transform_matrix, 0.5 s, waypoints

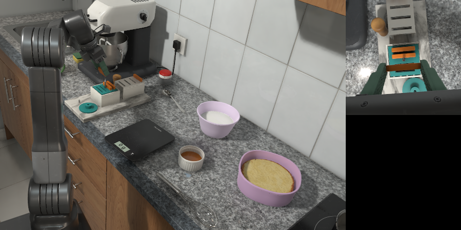R 386 412 169, 42 6 -91, 15 -99 1, 55. Base. Camera -104 -773 808, 49 68 -55, 84 -53 11
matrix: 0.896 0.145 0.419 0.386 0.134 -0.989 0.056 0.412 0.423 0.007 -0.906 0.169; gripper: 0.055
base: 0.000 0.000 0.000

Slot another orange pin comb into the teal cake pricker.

matrix: 0.896 0.145 0.419 0.387 0.134 -0.989 0.056 0.411 0.423 0.006 -0.906 0.152; gripper: 0.049
